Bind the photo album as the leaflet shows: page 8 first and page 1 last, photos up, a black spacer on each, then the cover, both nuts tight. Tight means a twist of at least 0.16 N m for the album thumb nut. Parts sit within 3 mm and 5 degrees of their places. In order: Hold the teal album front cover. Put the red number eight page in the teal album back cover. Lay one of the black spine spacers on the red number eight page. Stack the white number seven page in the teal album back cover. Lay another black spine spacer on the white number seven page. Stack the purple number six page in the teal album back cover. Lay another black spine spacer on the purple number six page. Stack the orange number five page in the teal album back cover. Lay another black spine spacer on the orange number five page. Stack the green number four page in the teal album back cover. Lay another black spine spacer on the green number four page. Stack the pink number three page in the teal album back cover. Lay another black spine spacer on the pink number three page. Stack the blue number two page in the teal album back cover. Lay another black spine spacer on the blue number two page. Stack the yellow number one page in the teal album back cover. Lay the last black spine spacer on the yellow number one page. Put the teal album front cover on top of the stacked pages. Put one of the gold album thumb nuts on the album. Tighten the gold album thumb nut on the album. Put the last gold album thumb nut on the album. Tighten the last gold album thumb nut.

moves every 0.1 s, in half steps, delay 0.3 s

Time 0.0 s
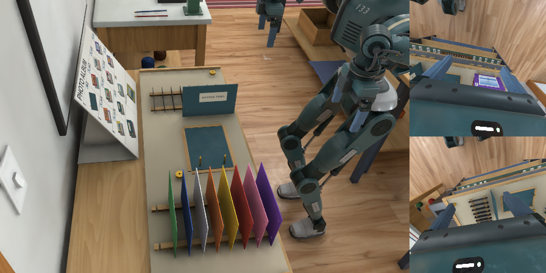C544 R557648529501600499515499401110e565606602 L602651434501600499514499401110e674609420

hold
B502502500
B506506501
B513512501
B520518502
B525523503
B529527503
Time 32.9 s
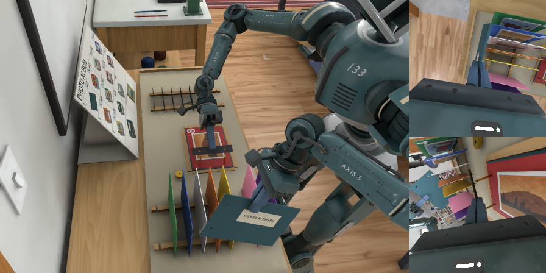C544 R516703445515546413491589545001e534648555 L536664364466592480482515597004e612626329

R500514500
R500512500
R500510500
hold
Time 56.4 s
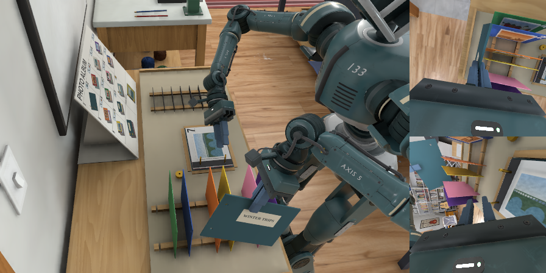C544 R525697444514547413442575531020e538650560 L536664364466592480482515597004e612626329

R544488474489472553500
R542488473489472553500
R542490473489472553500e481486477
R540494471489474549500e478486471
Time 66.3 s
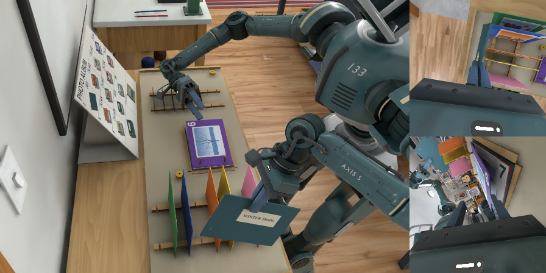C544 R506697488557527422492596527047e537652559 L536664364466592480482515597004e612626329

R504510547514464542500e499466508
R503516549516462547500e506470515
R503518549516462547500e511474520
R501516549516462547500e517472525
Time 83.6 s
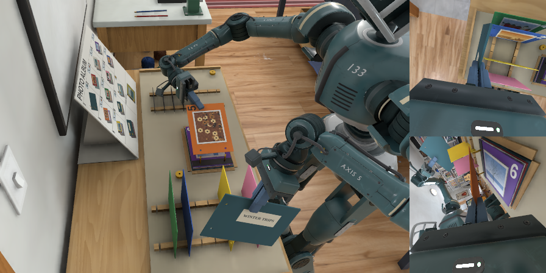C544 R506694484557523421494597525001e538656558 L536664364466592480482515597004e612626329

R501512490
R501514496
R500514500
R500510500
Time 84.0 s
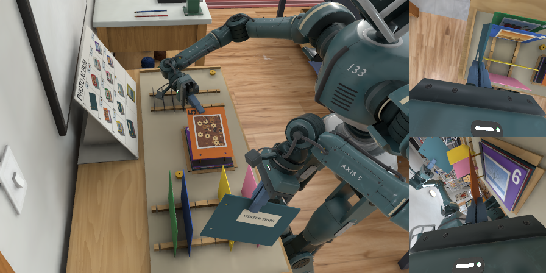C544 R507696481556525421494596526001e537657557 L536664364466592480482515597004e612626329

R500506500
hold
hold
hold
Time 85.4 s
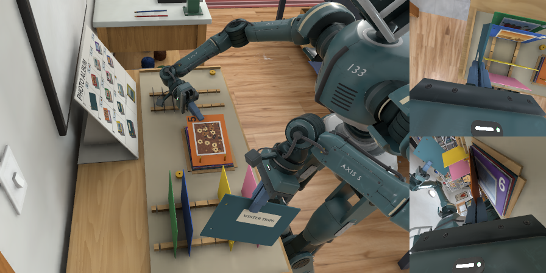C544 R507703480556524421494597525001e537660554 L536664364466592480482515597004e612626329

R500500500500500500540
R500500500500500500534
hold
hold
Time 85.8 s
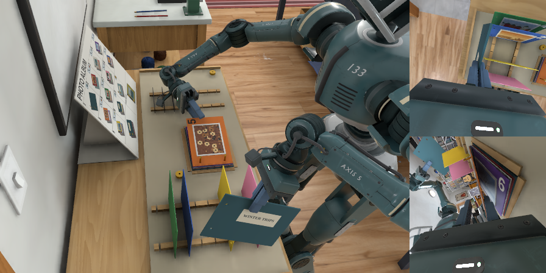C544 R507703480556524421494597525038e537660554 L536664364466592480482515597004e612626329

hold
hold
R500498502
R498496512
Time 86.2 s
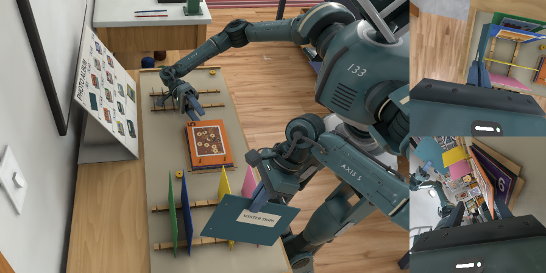C544 R507703480556524421494597525063e537660554 L536664364466592480482515597004e612626329

R494492525500500500460
R493478537500500500460
R492466543502498502460
R492460541503492510465e500466518
R495464540505486519500
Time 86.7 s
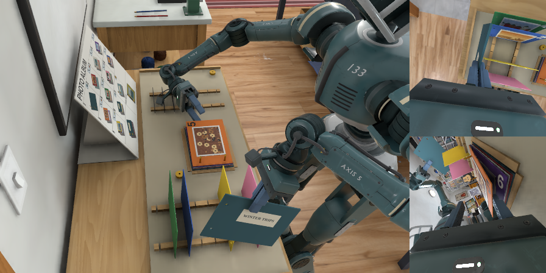C544 R506701484556524421494597525058e538658556 L536664364466592480482515597004e612626329

R497480540510476530500
R496500542513468538500
R494510544516466545500
R494516546516464547500
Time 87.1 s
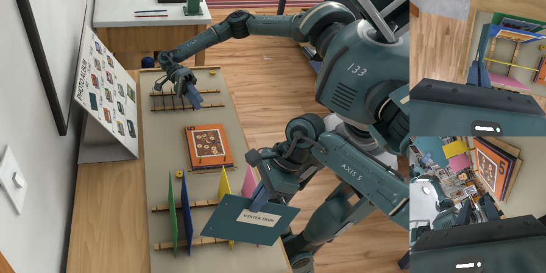C544 R505693494559533427481594528022e538651560 L536664364466592480482515597004e612626329

R494518546516462547500
R492516545516462547500
R490514545516464547500
R488516547518464547500
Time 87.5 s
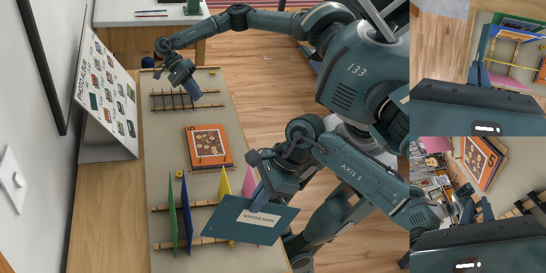C544 R504696503560562449444578528018e537645561 L536664364466592480482515597004e612626329

R488514547518464547500
R486512544516462547500
R486512544516462547500
R484512542514464546500
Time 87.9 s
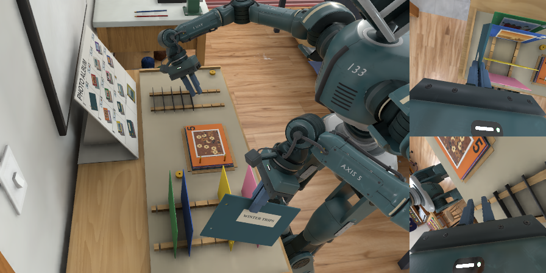C544 R501699513544586473414549516018e541641567 L536664364466592480482515597004e612626329

R485516538514468542500
R488520531513472536500
R493526519507482523500
R497530510502490512500
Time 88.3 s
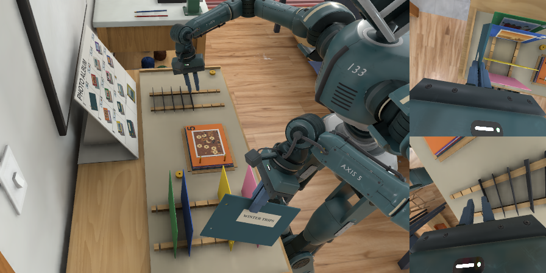C544 R498702523514599493401514493018e548638574 L536664364466592480482515597004e612626329

R497520504
R500508502
hold
R500500500
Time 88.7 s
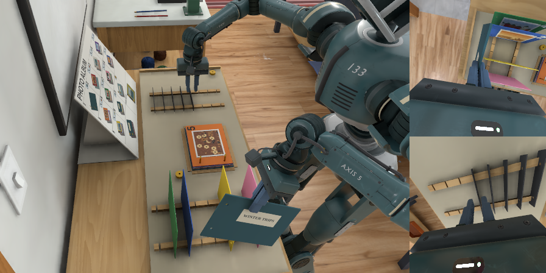C544 R497708527499600499402499481018e551639576 L536664364466592480482515597004e612626329

hold
hold
R500510500
R500522500
R500528502
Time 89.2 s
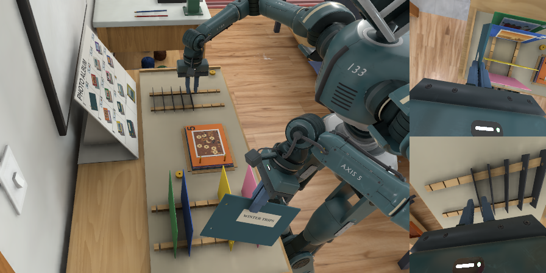C544 R496708527499600499402499481018e551639576 L536664364466592480482515597004e612626329

R500528502
R500518500
R500506500
hold
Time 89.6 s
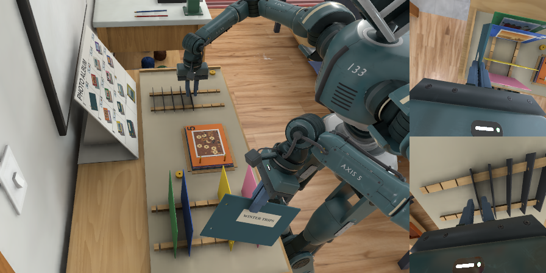C544 R496714527500600499402500481018e550641576 L536664364466592480482515597004e612626329

R500500500502502498482
R500500500
R500500500500500500500
hold
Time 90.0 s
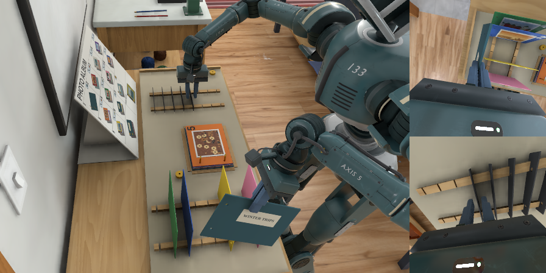C544 R496715527500600500402500482014e550641575 L536664364466592480482515597004e612626329

hold
hold
R500480500
R500460498
R504450484495508495500e496480499
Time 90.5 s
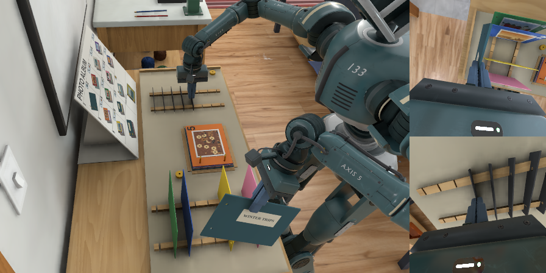C544 R496715527500600500402500482001e550641575 L536664364466592480482515597004e612626329

R508450469490518486500
R513466447487530478500
R518484428482540471500
R522494416478546467500
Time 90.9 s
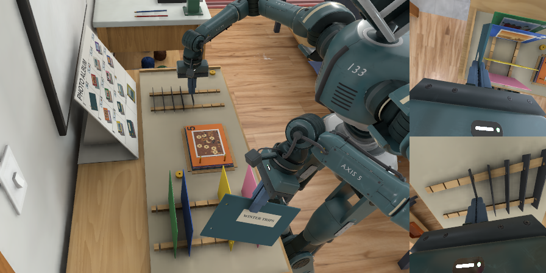C544 R497706525503600497401502487001e549638575 L536664364466592480482515597004e612626329

R522494416476548466500
R524494414476548466500
R522496416476546466500
R522496416476546466500
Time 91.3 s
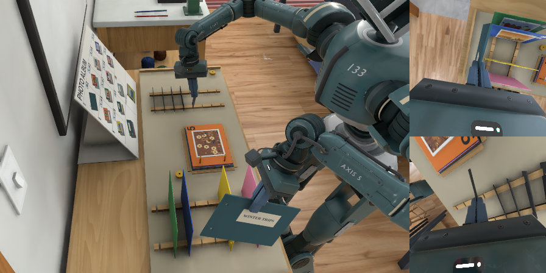C544 R501702509521595479404524515001e543640569 L536664364466592480482515597004e612626329

R522496416476548468500
R522494416476548468500
R524494416476546466500e501516496
R522494416476546466500
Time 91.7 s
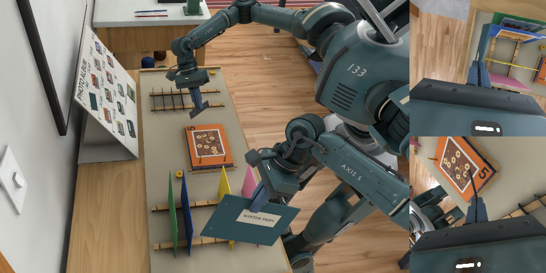C544 R506701490532582453425552540001e541645566 L536664364466592480482515597004e612626329

R522496416476546468500
R521496418476546468500
R521496422480544471500
R518504430485532480500
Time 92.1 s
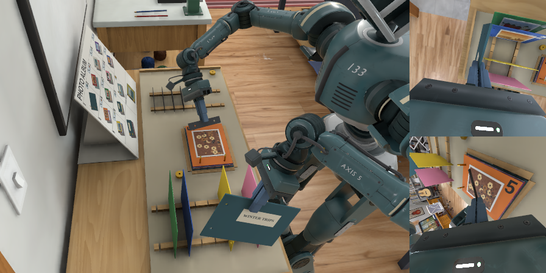C544 R510700471529563428458576550001e542649565 L536664364466592480482515597004e612626329

R514512441488520486500
R510518457493510493500
R506518471
R502512484
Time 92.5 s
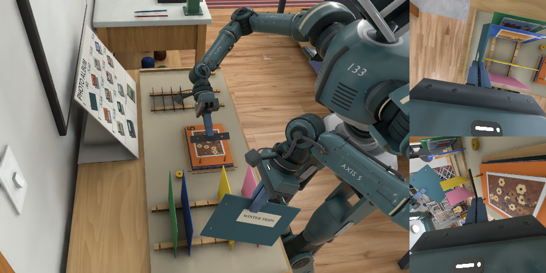C544 R514700455517548414488588547001e541655563 L536664364466592480482515597004e612626329

hold
hold
hold
hold
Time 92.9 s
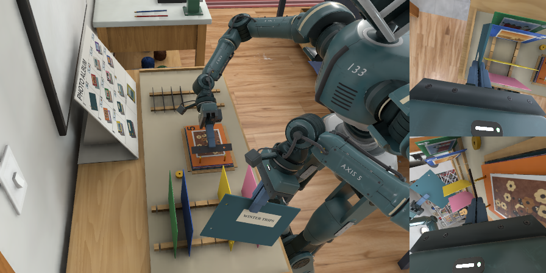C544 R515703449516546413491589545001e540658560 L536664364466592480482515597004e612626329

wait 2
R503500492500502500500
R506502485
R507504481
R504508482
R502512488
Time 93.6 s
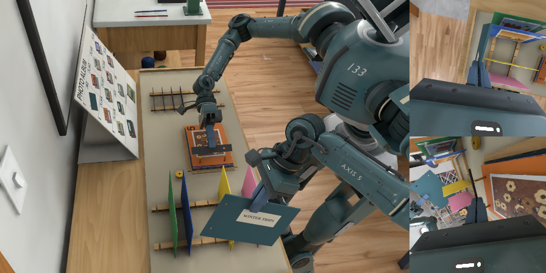C544 R516704448515546412491589545001e540658559 L536664364466592480482515597004e612626329

R501516496
R500516500
R500514500
R500508500
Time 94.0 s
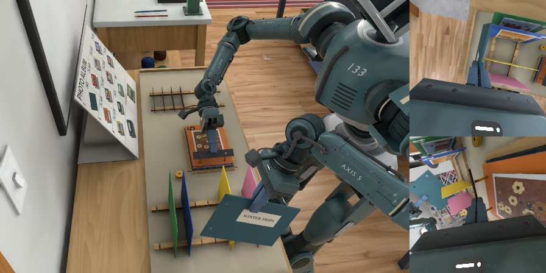C544 R516706445515546412491589545001e539659557 L536664364466592480482515597004e612626329

hold
hold
hold
hold
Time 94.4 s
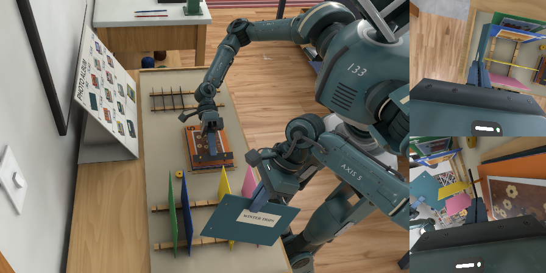C544 R516708445515546413491589545001e539660557 L536664364466592480482515597004e612626329

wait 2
R500506500502500500500
R500512500504500501500
R500514500504500501500
R500516500504500501510
R500514500504500501507
R500504498
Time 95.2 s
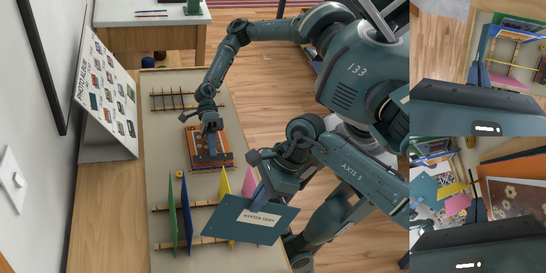C544 R516709445515547413491588546001e539660556 L536664364466592480482515597004e612626329

hold
R500498500
R499492508
R496482516500500500514
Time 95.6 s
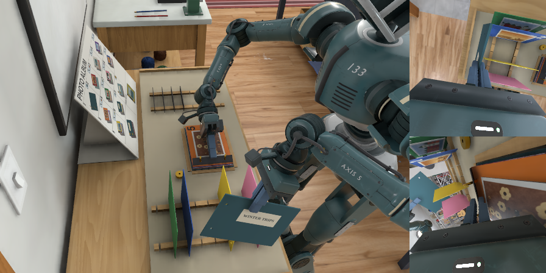C544 R517711445515549414491587548006e538660556 L536664364466592480482515597004e612626329

R491464521497500504500
R487450520497496510500
R481452505497490520500
R472458486494484529500
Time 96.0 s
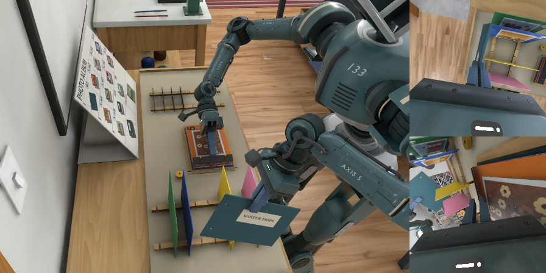C544 R516707448514548414490587547018e539658559 L536664364466592480482515597004e612626329

R464472471490478541500
R459482462489472551500
R455488458489472553500
R455490458489472553500e478512453
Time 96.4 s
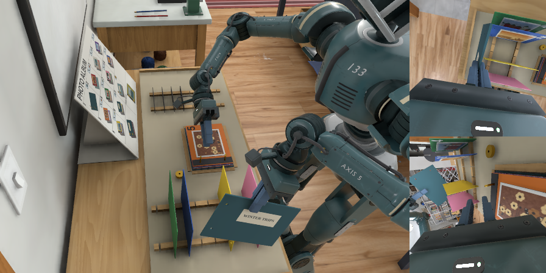C544 R510698446514548413465584541020e538656557 L536664364466592480482515597004e612626329

R455490458488472555500
R453488457488472555500
R455488458488472555500
R455488458488472555500
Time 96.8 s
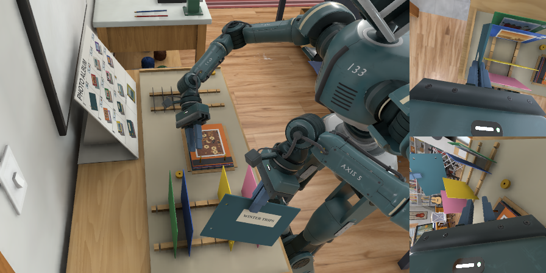C544 R500695436514546412426564522020e533660546 L536664364466592480482515597004e612626329

R455488458488472555500
R457490458489474553500
R464494455490478547500
R470498452491480539500
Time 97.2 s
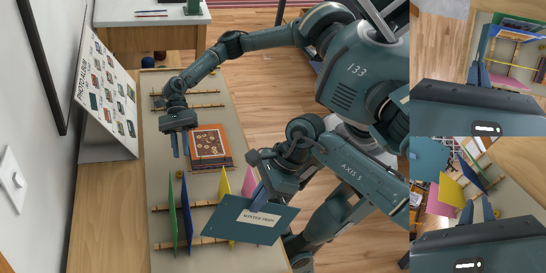C544 R489692427515544412404529499020e529663532 L536664364466592480482515597004e612626329

R484508453494488525500
R497514459498496512500
R501510476
R501504492
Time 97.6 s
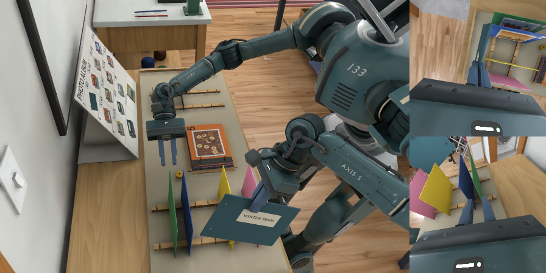C544 R483692417515543411401500483020e528664518 L536664364466592480482515597004e612626329

R500502500500500500500
hold
hold
R502508488
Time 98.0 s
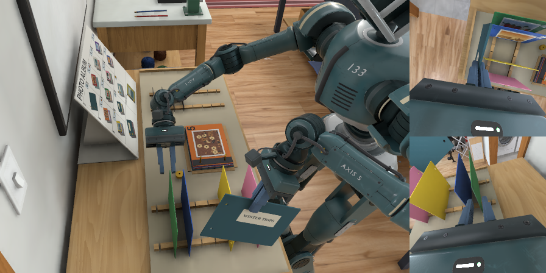C544 R483694414515543411401498483020e528664515 L536664364466592480482515597004e612626329

R504516474
R507520465500498502500
R507520463
R506514475
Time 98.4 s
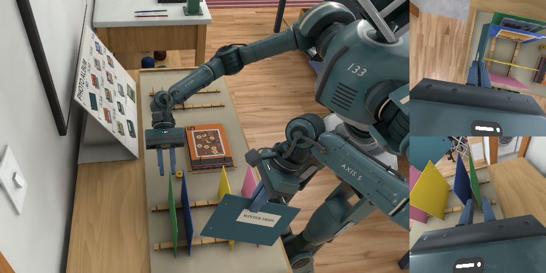C544 R484696411515543411402499483020e528665512 L536664364466592480482515597004e612626329

R502506488
R501502496
R500500498
R500500500500500500480
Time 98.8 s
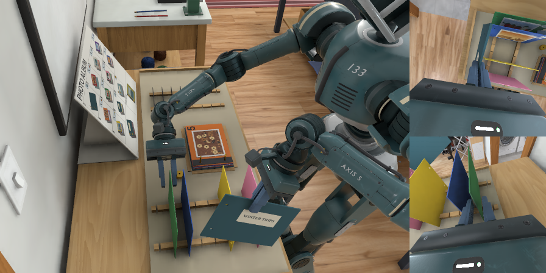C544 R485699405515543411402498482020e529665506 L536664364466592480482515597004e612626329

hold
hold
hold
hold
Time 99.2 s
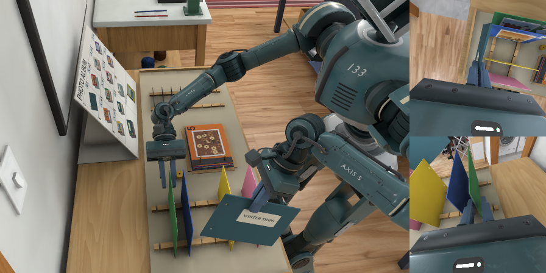C544 R485699405515543411402498482007e529665506 L536664364466592480482515597004e612626329

hold
R499484504
R499464510
R494444531
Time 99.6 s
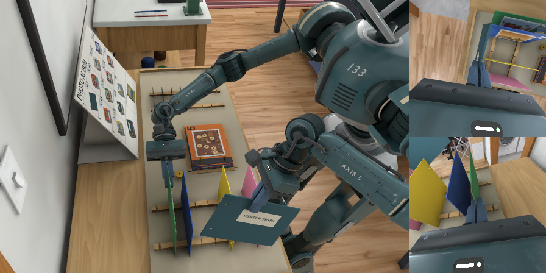C544 R485699405515543411402498482001e529665506 L536664364466592480482515597004e612626329

R488432559
R484436585
R482448601
R479466610
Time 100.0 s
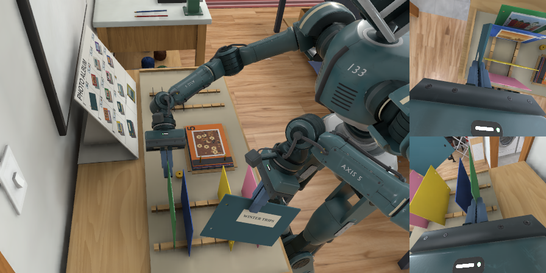C544 R483688412515543411402497482001e527661515 L536664364466592480482515597004e612626329

R478482616498500498500
R482496615501500494500
R487500611503502490500
R503504595505502478500
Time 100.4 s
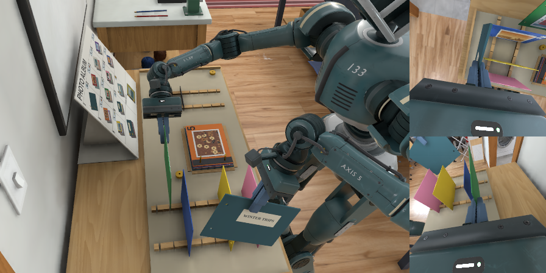C544 R479680436515543411402498482001e528658533 L536664364466592480482515597004e612626329

R520508577509504467500e516486549
R534512561514506454500
R544512550517508446500
R547514543518508442500
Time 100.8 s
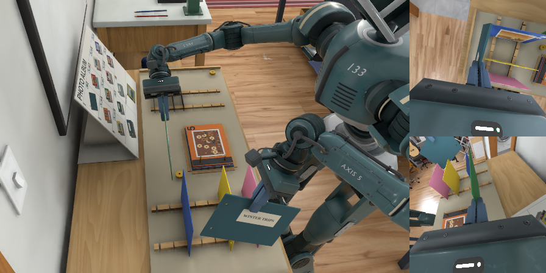C544 R480680458520544412402514485001e532656546 L536664364466592480482515597004e612626329

R545514540518508440500
R543514540518508440500
R541512540518508442500
R541514540518508442500
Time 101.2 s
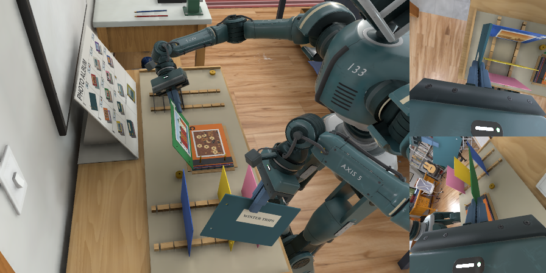C544 R490683468534544417417556496001e534655553 L536664364466592480482515597004e612626329

R539514540518508442500
R535516537518508442500
R533516539518508442500
R530520534517506448500
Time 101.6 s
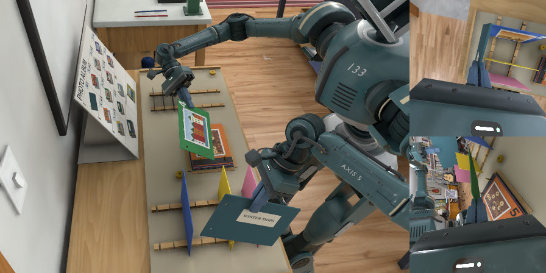C544 R499686477547537420450586510001e537655557 L536664364466592480482515597004e612626329

R523522527514506457500
R514524518508504473500
R507522509504500486500
R504514503
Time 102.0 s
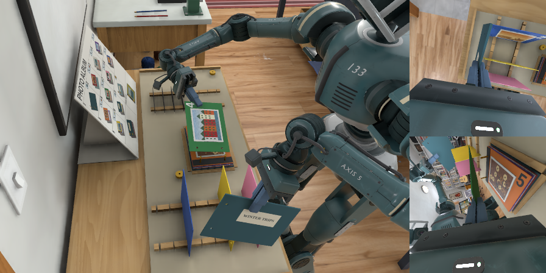C544 R505690484555526421488596524001e540657559 L536664364466592480482515597004e612626329

R502506500500500500500
hold
hold
hold
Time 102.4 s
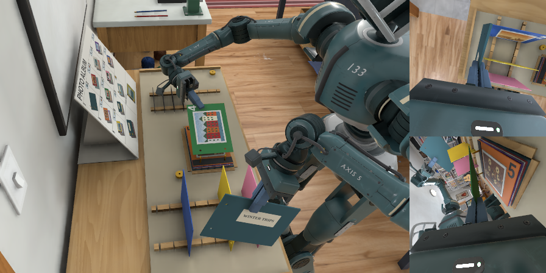C544 R506694485556524421494597525001e540659559 L536664364466592480482515597004e612626329

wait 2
R499500492
R500502484
R501506480498498498500
R502510484
R501512490
